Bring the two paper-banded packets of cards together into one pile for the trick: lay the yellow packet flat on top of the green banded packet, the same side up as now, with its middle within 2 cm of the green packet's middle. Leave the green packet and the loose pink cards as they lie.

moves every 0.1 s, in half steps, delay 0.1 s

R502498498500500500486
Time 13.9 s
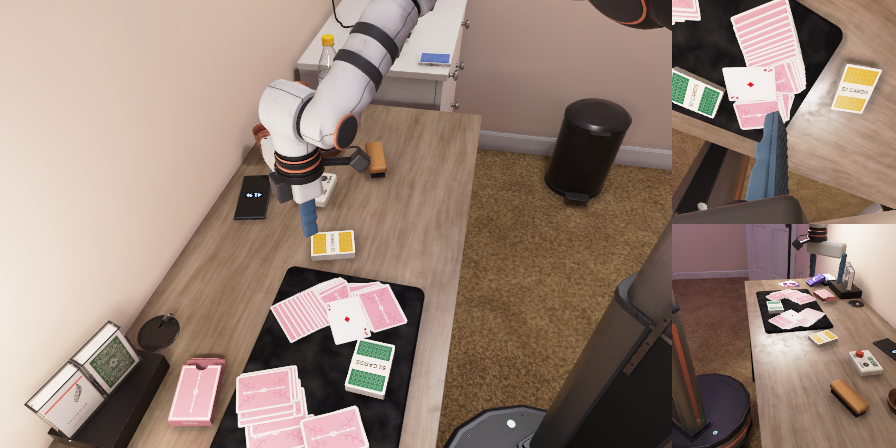C545 R482636382500600500451500587096e533545411

R504506503500502502500e496490499
R505518509501506506500e498490500
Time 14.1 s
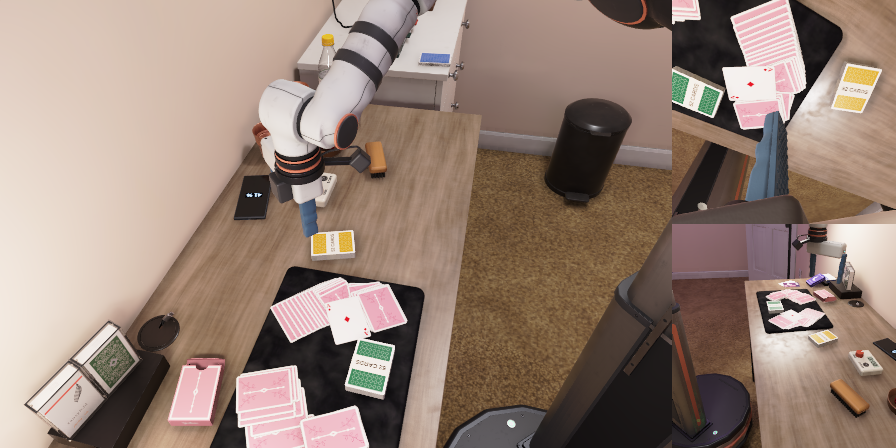C545 R482636382500600500452500587096e532544411

R509536520500514512500e519516507
R513556533497522518500
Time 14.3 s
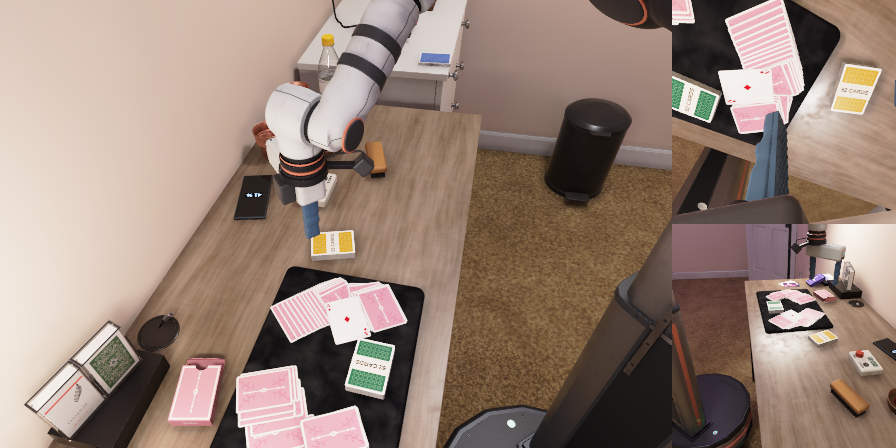C545 R483639383497600500454498589082e532543411

R517566543497526520500
R521568546496526522500
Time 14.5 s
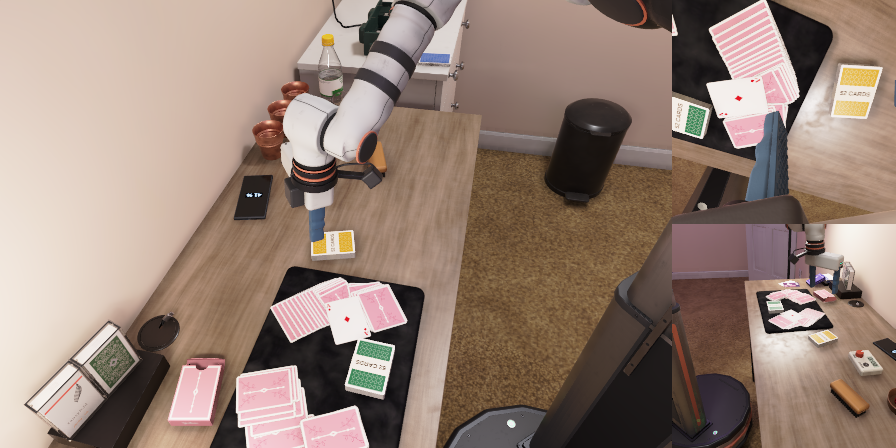C545 R484646388490600499463497593082e538549413

R523568546496528524500
R525566547494528523500
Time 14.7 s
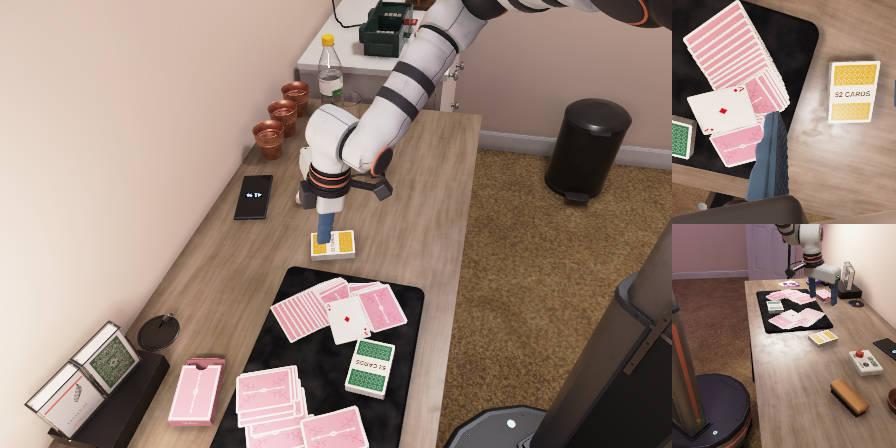C545 R487654393482598499473496596082e546558413

R527564545494526523500
R529562543494524521500
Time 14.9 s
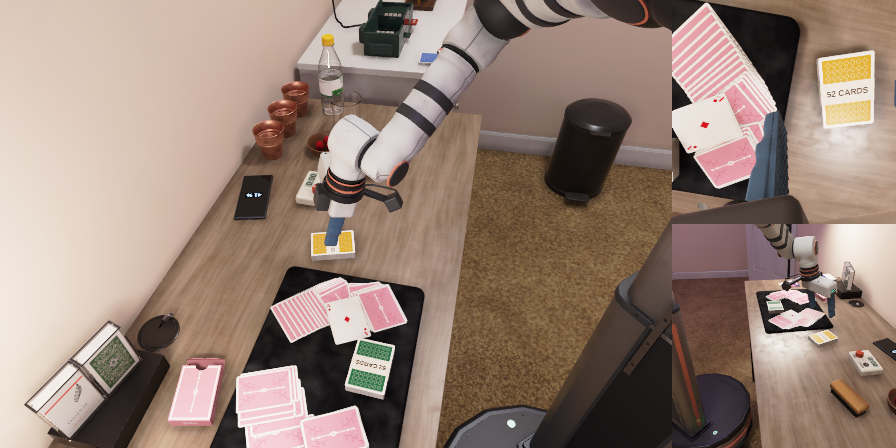C545 R490663400471596499486497599082e558567410

R525550533493520517500
R519532519496514512500
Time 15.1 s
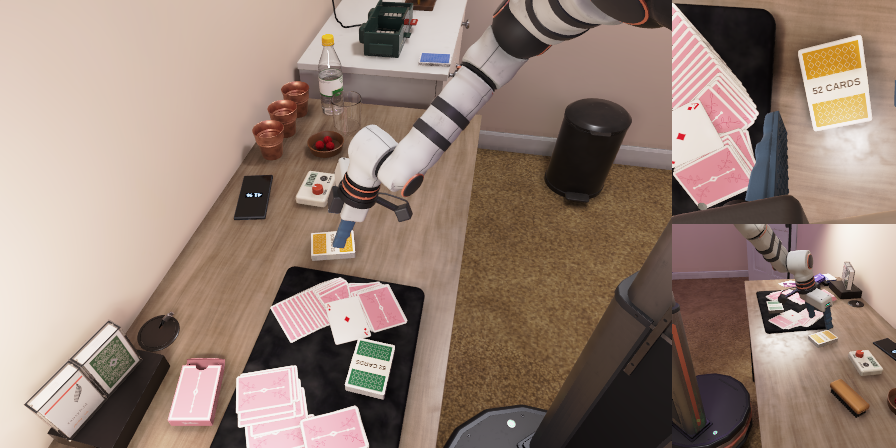C545 R493668403467594498492499600082e561570409

R511516510499508506500
R504506503
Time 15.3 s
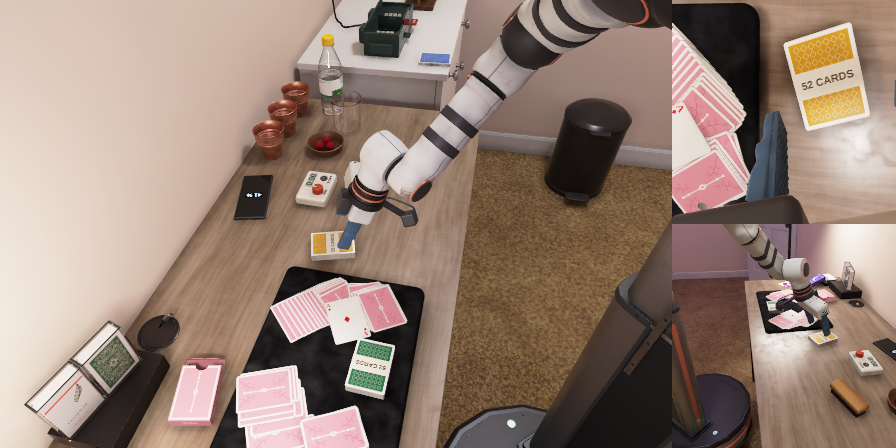C545 R494671405463593498496500600082e564573407

hold
hold
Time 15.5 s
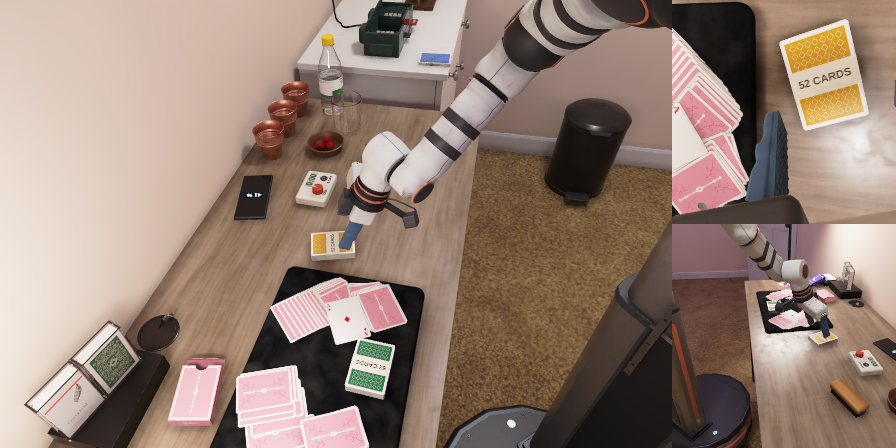C545 R494671406463593499497500600082e565573406

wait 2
R501498496
R501498494
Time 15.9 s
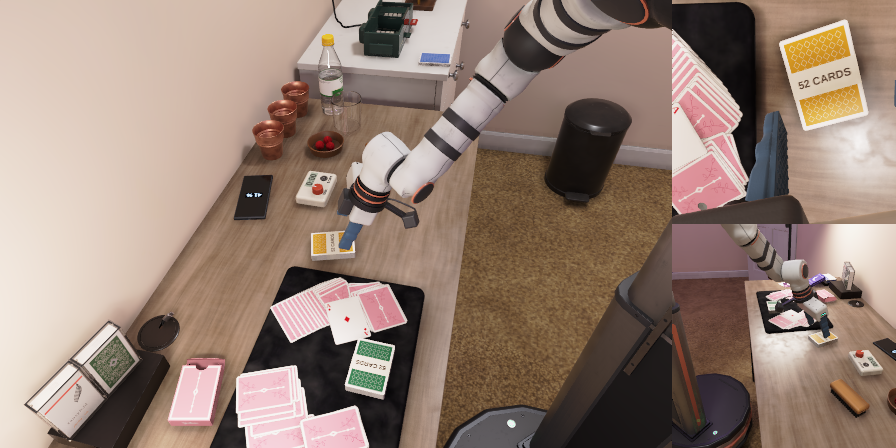C545 R494671406463593499497500600082e565573406

hold
hold
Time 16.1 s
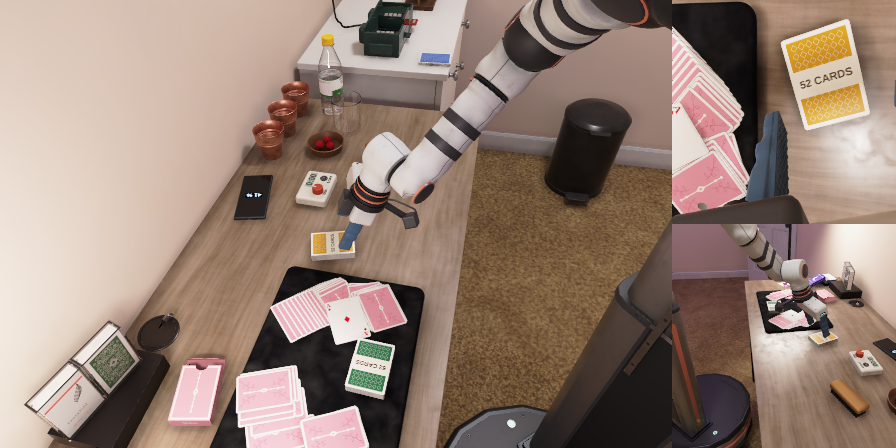C545 R494671405463593499497500600082e565573406

R498500498
R496506501
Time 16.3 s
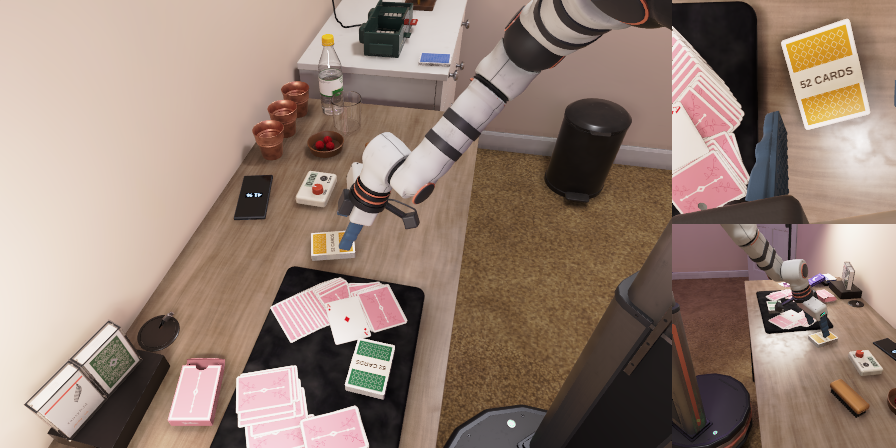C545 R494671405463593499497500600082e565573406

R491512505
R484522501500498500500
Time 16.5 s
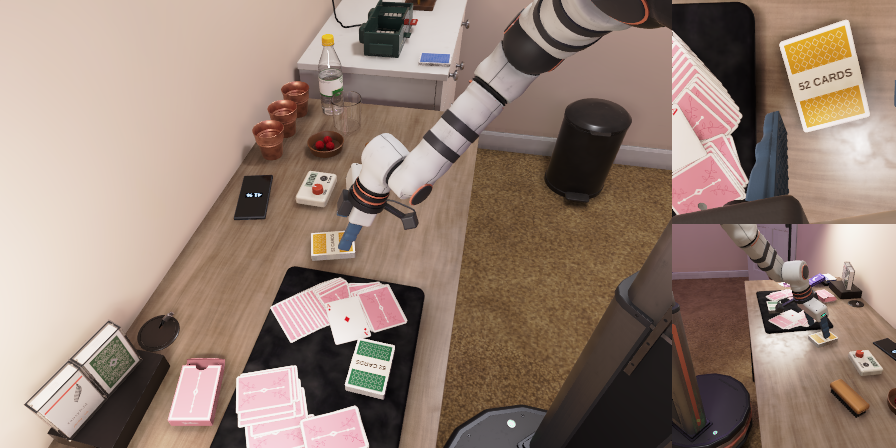C545 R494672406463593499497500600082e564574406

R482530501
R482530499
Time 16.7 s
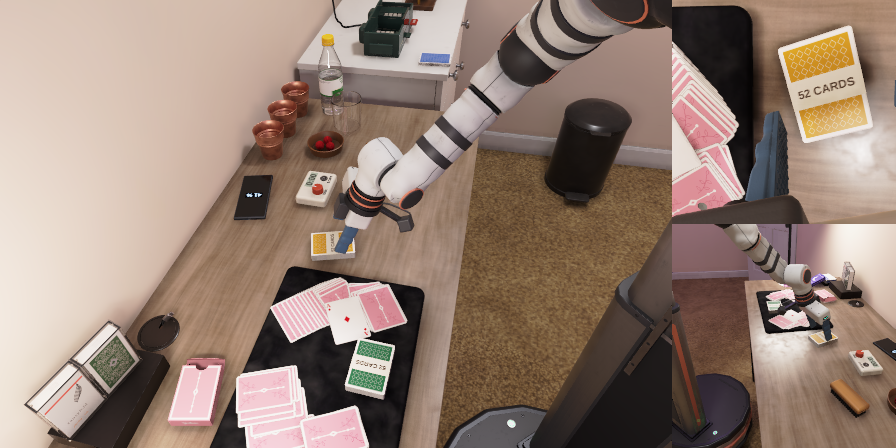C545 R492675406463593498496501600082e563577403

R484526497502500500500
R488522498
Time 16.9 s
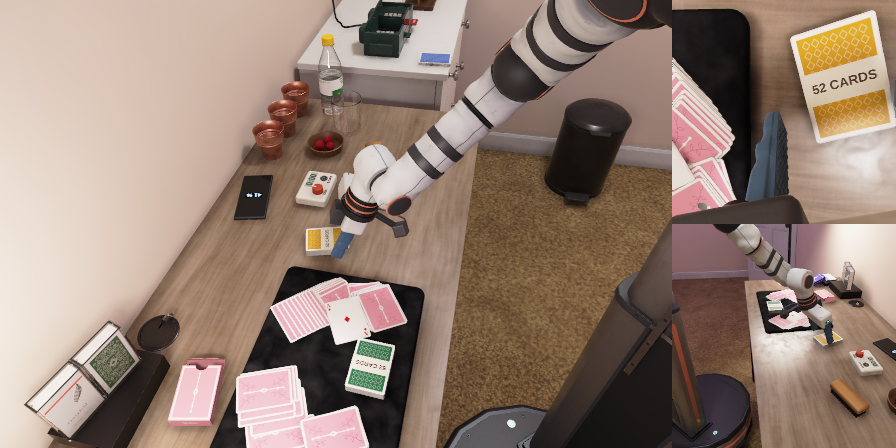C545 R490679406463593498496501600082e561581400

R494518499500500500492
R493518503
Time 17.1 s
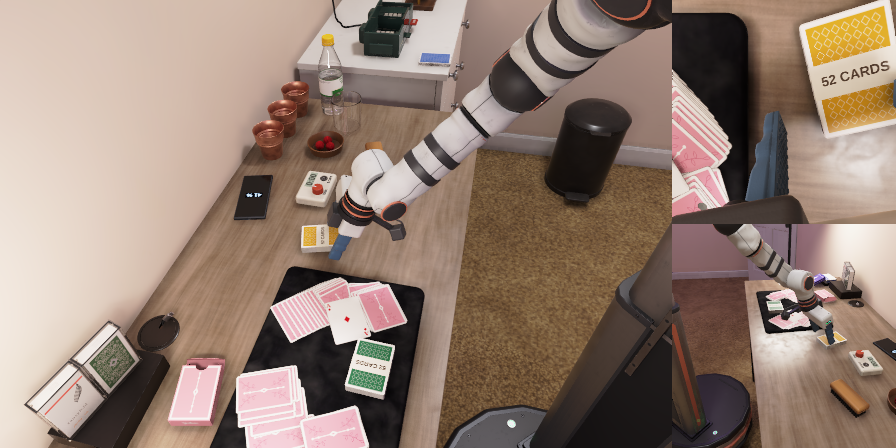C545 R489680407462593500496498600081e559583397

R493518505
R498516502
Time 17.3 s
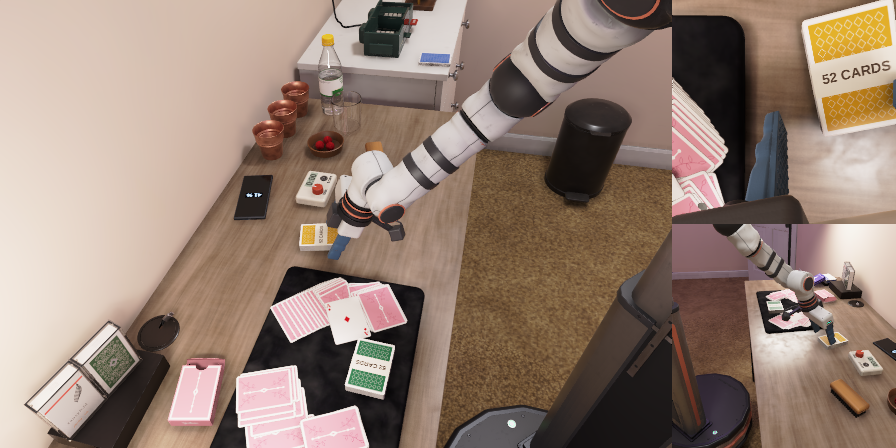C545 R488680408461592502495496600081e558584395

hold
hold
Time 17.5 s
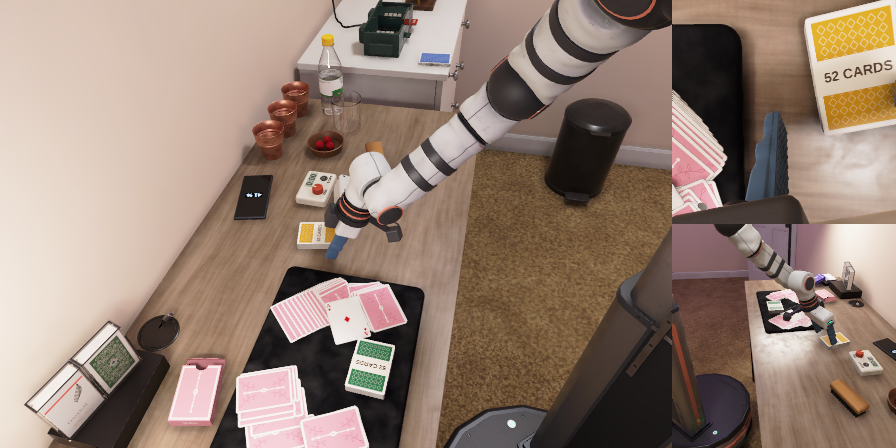C545 R487680408461592503497495600080e557584395

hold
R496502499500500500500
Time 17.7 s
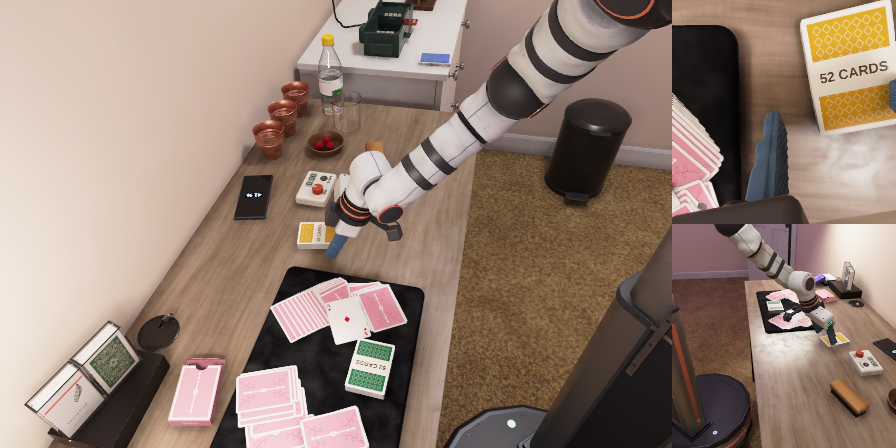C545 R487680409461592503497495600078e558584395

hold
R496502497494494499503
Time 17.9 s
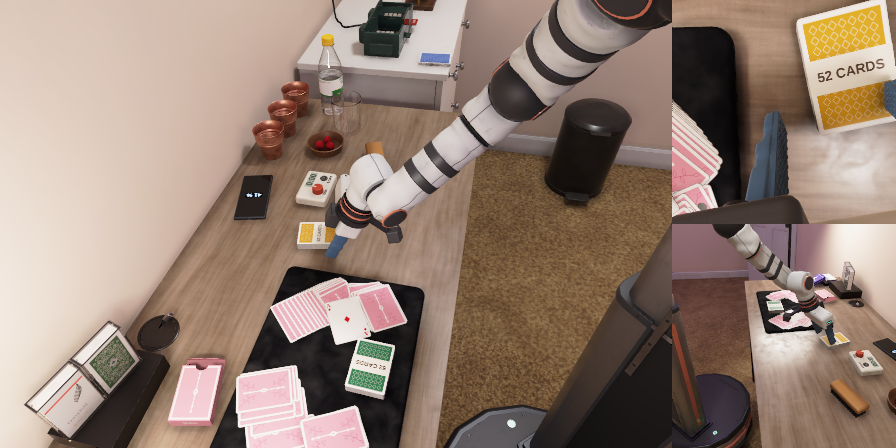C545 R487681409461592508498491600074e558585394

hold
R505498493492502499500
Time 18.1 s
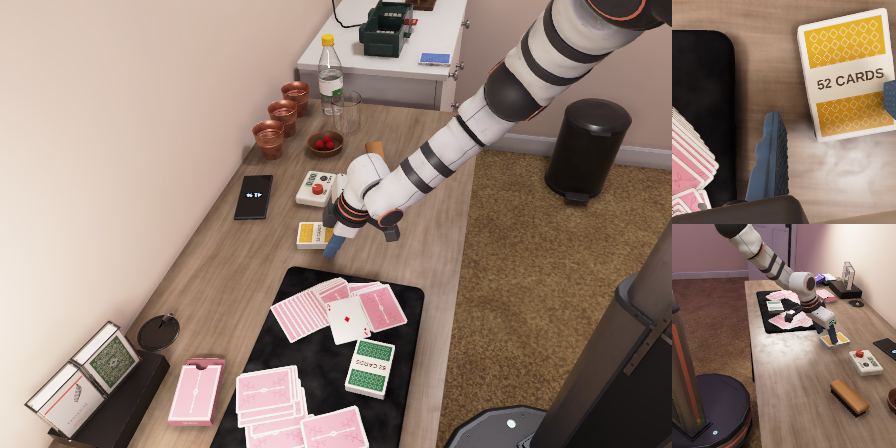C545 R486680409460592506496492600075e558585394

hold
R503494496496500499503
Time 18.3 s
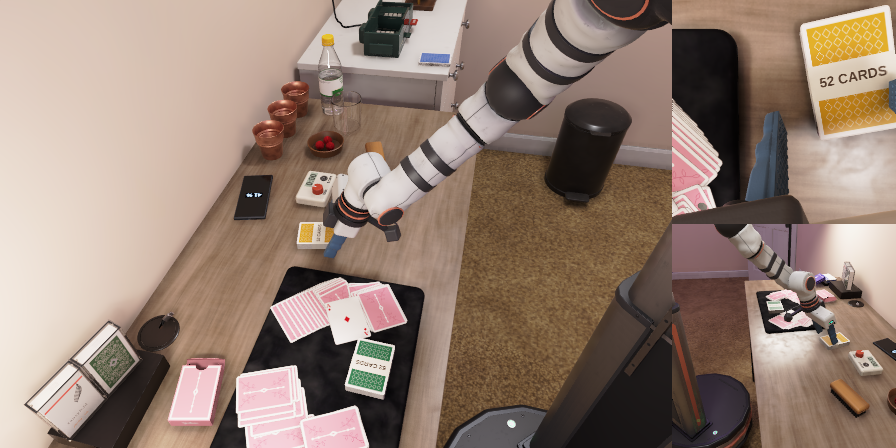C545 R486680409461592505497494600078e558585395

R503482494
R500470502494504499500
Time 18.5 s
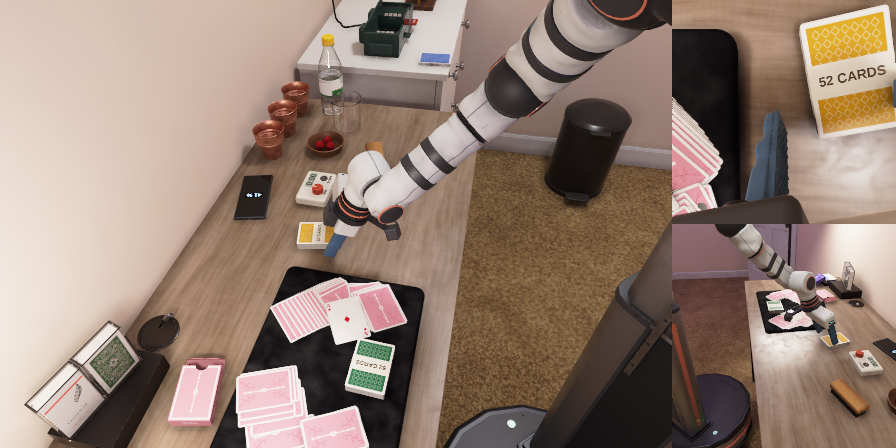C545 R486679409461592504497495600081e558584395

R495464517490510496500
R490478521490512496500
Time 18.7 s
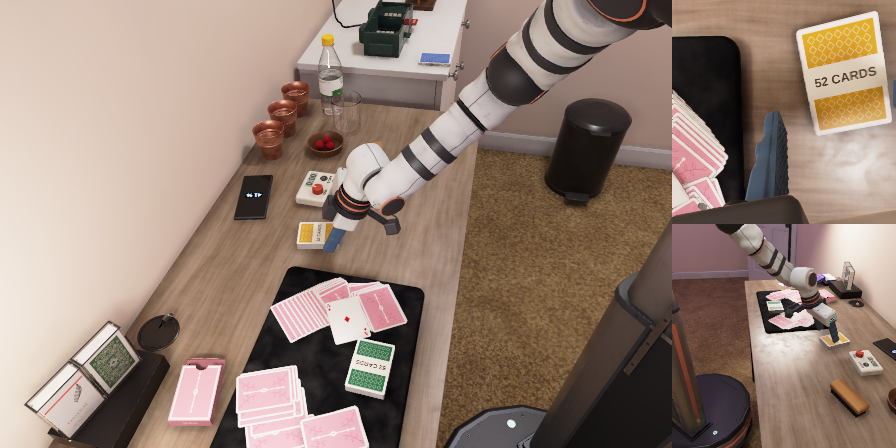C545 R486676410462592502499497600081e559581399

R486506514492510497500
R483526507
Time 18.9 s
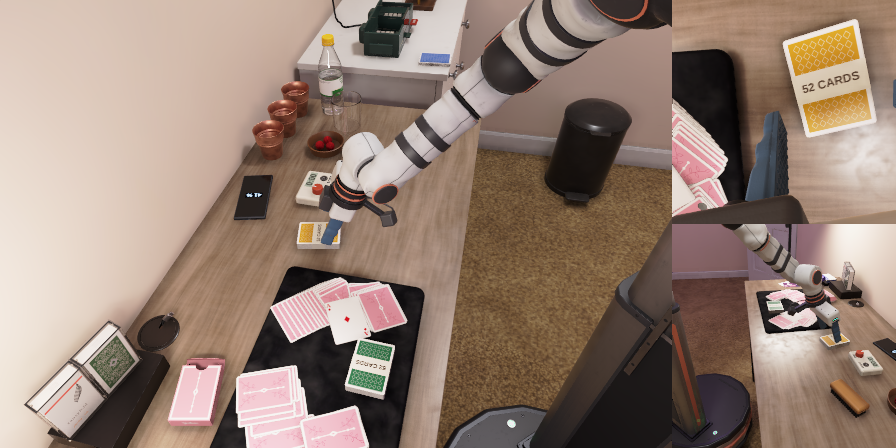C545 R484675413463593500505501600081e555580400

R482530501498502500500
R486526498
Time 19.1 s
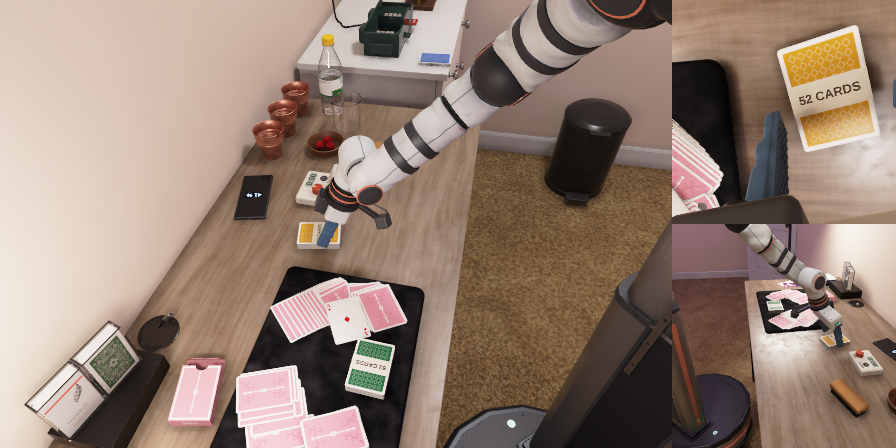C545 R483678413463593500505502600081e553581398

R492518501
R495512503502500498492
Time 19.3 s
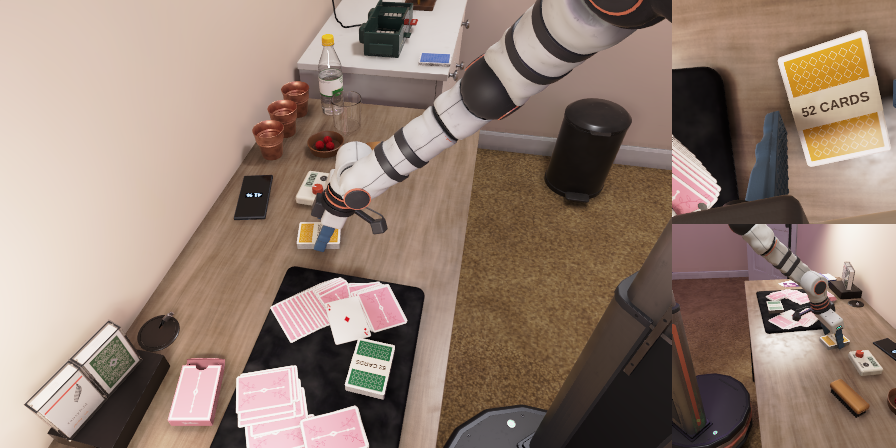C545 R481681413463593499505503600081e550584394

R499506506
R501502506
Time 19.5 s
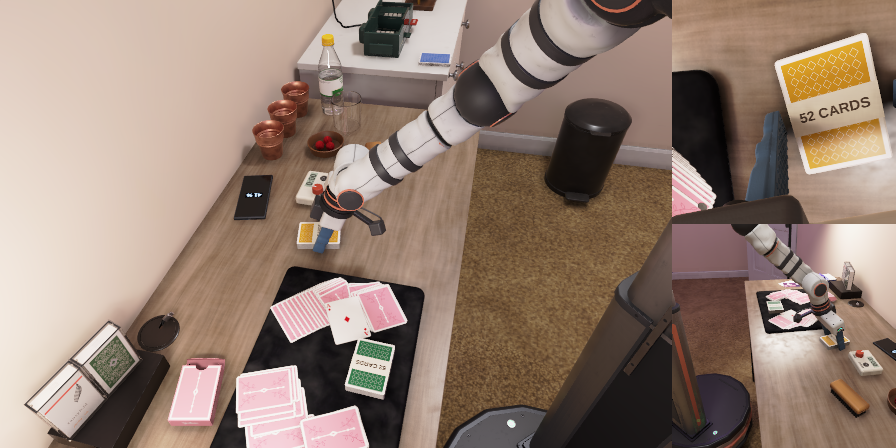C545 R481682414463593500505503600076e547585392

hold
hold
